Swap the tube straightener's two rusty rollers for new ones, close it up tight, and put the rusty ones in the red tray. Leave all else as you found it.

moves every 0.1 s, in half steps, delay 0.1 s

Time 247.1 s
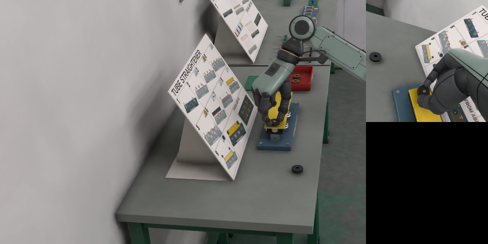C527 R546703639499600499413499451010t520535648i521576649m508552577r487550569e641680623

R500500500501538502500
R500500500501536502500
R498500501500520500500
R498500501500506500500t505516495
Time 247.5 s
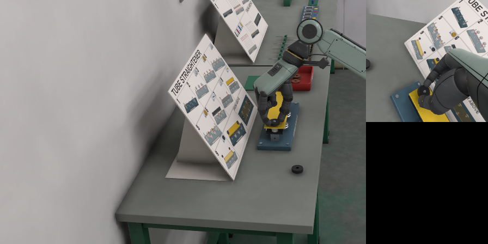C527 R546703638498600499403498475011t517535648i521576649m508554576r487551567e646681620

hold
hold
hold
R500500500500516500500
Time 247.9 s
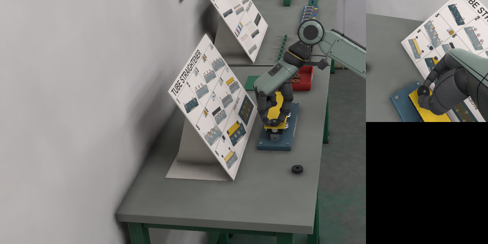C527 R546703639498600499403498476011t518535648i521576649m508554576r487551567e646681620

R500500500500532500500
R500500500500538500500
R500500500503538501500
R500500500503538501500
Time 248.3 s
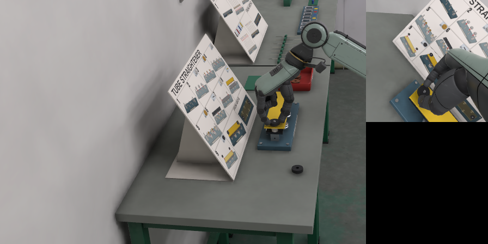C527 R546703639499600499400499499011t518535648i521576649m508554576r487551567e651681617

R500500500500536500500
R501500502500522500500t506517496i502486496
hold
hold
